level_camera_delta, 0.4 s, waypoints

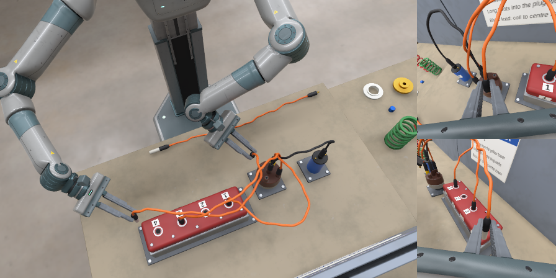R -316 1020 239, 74 60 -31, -37 -3 -93, 17. L 78 1034 451, 68 65 -34, -60 21 -78, 17. Base. Camera 1260, -6 90 44, 100 7 0

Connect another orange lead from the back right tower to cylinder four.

R545512476499506486483 L531521455473476501483 B500500500
